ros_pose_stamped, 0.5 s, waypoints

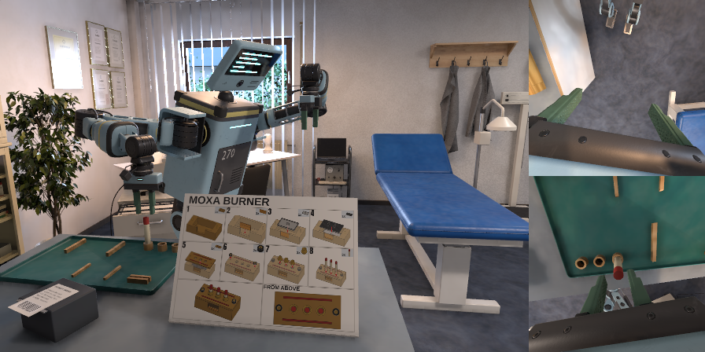R 100 -542 141, -1 -1 -100, -92 -39 1, 35. L 428 60 374, 0 0 -100, 0 100 0, 110. Base. Camera 1009 -1420 512, -46 86 -21, 88 47 -1
right_pose: {position: {x: 0.1001, y: -0.5422, z: 0.1413}, orientation: {x: 0.835, y: -0.550, z: -0.001, w: 0.004}}
right_gripper: {position: 0.0347}
left_pose: {position: {x: 0.4279, y: 0.0604, z: 0.3736}, orientation: {x: 0.000, y: -1.000, z: 0.001, w: 0.000}}
left_gripper: {position: 0.1100}
base: {forward: 0.0000, left: 0.0000, turn_left: 0.000}

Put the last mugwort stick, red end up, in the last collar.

right_pose: {position: {x: 0.0965, y: -0.5397, z: 0.1031}, orientation: {x: 0.835, y: -0.550, z: -0.001, w: 0.004}}
left_pose: {position: {x: 0.4280, y: 0.0603, z: 0.3734}, orientation: {x: 0.000, y: -1.000, z: 0.001, w: 0.000}}
base: {forward: 0.0001, left: 0.0000, turn_left: 0.000}
